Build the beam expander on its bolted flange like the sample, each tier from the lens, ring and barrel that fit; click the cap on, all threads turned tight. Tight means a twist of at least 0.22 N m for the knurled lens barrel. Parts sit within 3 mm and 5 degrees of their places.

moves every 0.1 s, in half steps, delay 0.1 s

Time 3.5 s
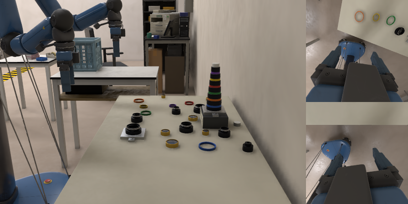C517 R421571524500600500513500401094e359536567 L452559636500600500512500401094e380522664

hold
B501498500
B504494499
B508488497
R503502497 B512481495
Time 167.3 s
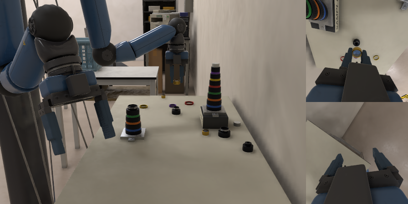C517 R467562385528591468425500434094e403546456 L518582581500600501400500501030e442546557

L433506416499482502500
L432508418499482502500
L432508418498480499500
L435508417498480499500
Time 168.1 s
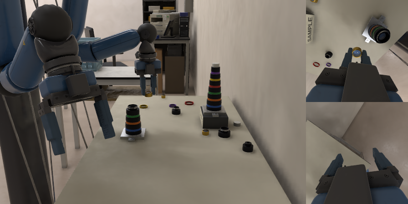C517 R467562385528591469425500434094e403546456 L488585545500600501404501472030e411541565

L452508440498486501500
L464510455
R500500500 L477510469
L490506483
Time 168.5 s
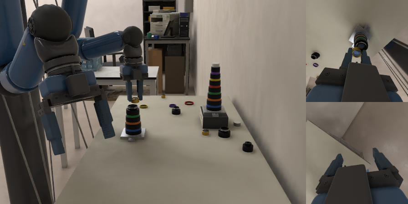C517 R467562385528591469425500434094e403546456 L478587533500600500406500465030e411540574

L496502493500498500500
hold
hold
hold
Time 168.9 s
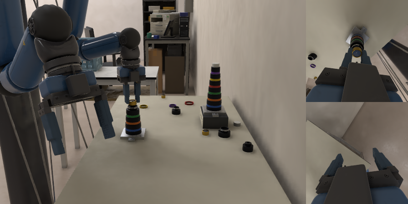C517 R467562385528591469425500434094e403546456 L477587532500600500407500464030e411540575

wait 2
L500504500
L500508500
L500508500
L500508500
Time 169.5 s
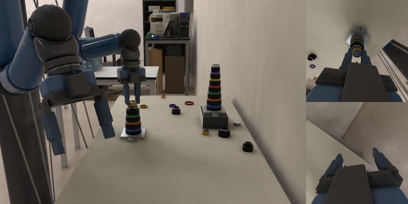C517 R467562385528591469425500434094e403546456 L477589531500600500407500464030e411540575

L500508500
L500506500
hold
L500502500
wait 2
L500502500500500500510
L500502500500500500508
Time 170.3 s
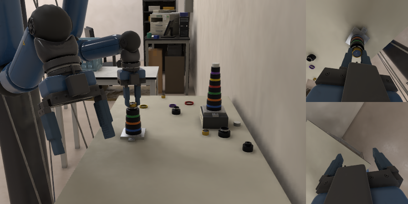C517 R466562385528591469425500434094e403546456 L477590531500600500407500464030e411540575

hold
hold
hold
hold
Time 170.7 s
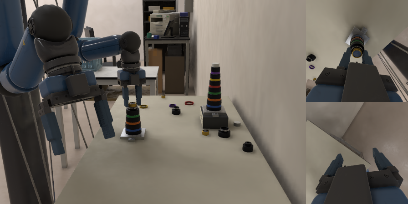C517 R467562385528591469425500434094e403546456 L477590531500600500407500464038e411540575

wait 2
L505484505500496500521
L512470511500490500500
L527472530500484500500
L547482550500480500500
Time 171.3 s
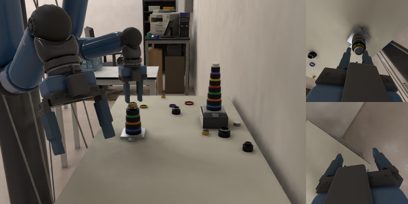C517 R467562385528591469425500434094e403546456 L481586535500600500409500458043e410540571

L561492566500478500500
L571500576500478500500
L573508583502478501500
L571514585502476501500
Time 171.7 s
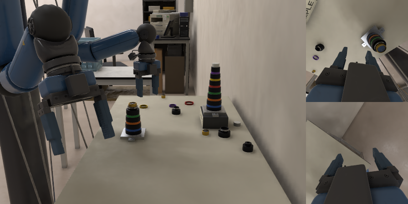C517 R466562385528591469425500434094e403546456 L495585551500600499418500443059e418544558

L566520586502476501500
L564524587502478499500
L562526587502478499500
L562526588502478499500
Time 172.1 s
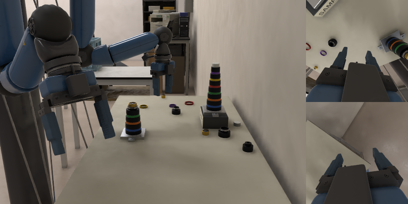C517 R467562385528591469425500434094e403546456 L510590570500600500429500429059e433546555

L560526588502478501500
L557528589500478500500
L555528591501478498500
L552528592502476499500
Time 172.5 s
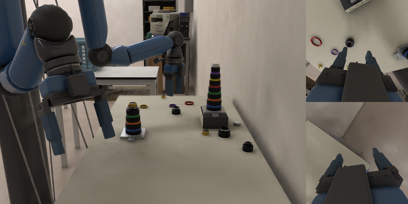C517 R467562385528591469425500434094e403546456 L523597589500600499442499418059e449546560

L550528594502476501500
L549526596502478501500
L547526595502478499500
L544528594502478499500
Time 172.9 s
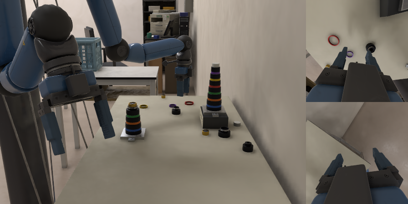C517 R467562385528591469425500434094e403546456 L534603610500600500458500409059e465542571

L538528584501480498500
L530526568501484498500
L521524547502490501500
L513520528
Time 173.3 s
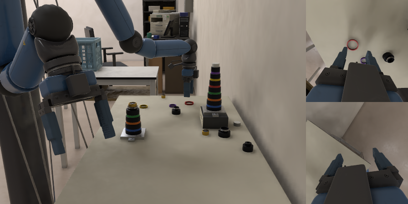C517 R467562385528591469425500434094e403546456 L541609626500600500469499405059e476535581

L507512512
L501504502501500498500
hold
hold
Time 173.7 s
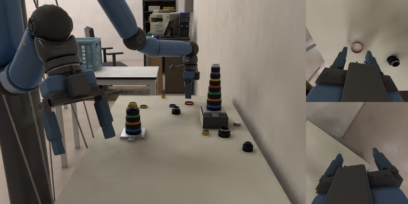C517 R467562385528591469425500434094e403546456 L541611627500600500469500405059e477534583

hold
L499514502
L498528501
L498532499
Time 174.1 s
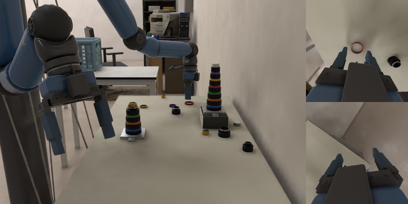C517 R467562385528591469425500434094e403546456 L541614627500600500469500405059e478533583

L500532500
L500524500
L500514500
L500506500
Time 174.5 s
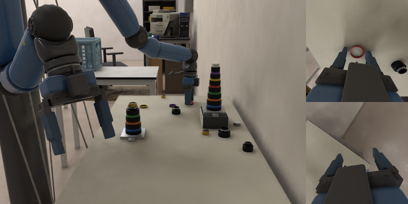C517 R467562385528591469425500434094e403546456 L541619627500600500469500405059e480532584

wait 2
L498500499500500500477
hold
L500500500
hold
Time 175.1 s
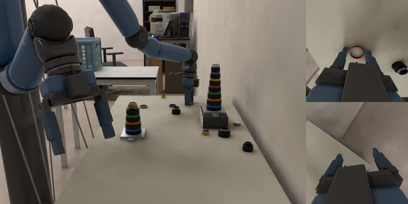C517 R467562385528591469425500434094e403546456 L541620627500600500469500405056e480532584

hold
hold
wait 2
L498484493500494500490
L494468484500490500500
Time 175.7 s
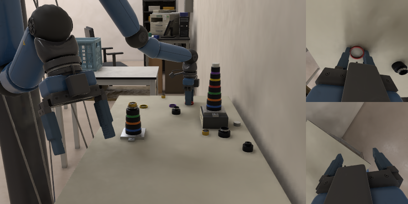C517 R467562385528591469425500434094e403546456 L541619627500600500470500405043e479533584

L485464463500486500500
L476464442500482500500
L468464425500480500500
L464466416499480502500
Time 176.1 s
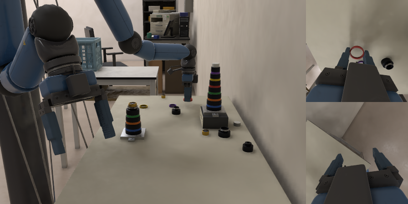C517 R467562385528591468425500434094e403546456 L537611618501600501482501402043e468540574

L461470413498480501500
L459472413498480499500
L456472414500480500500
L454472416499480502500
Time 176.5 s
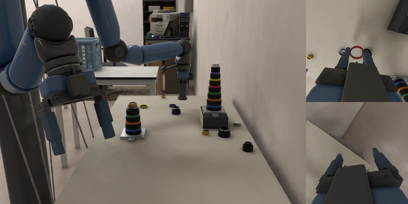C517 R467562385528591468425500434094e403546456 L528604599501600501497501400043e454545563

L452472415498480501500
L451472417498480499500
L451472419498480499500
L449472418498478501500
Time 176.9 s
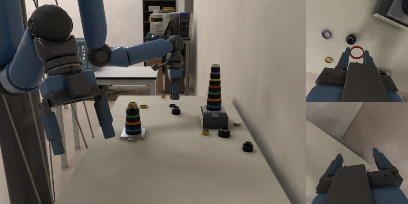C517 R467562385528591468425500434094e403546456 L517598581501600501512501401043e439546556

L447472420499478502500
L446472422499480502500
L444472423498480499500
L442470423498480499500
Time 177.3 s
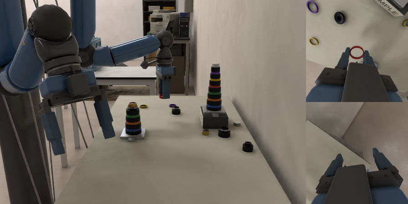C517 R467562385528591468425500434094e403546456 L505591563500600501528501404043e425545555

L441472425498480501500
L441474427498480501500
L439478426498480499500
L436482428498480499500
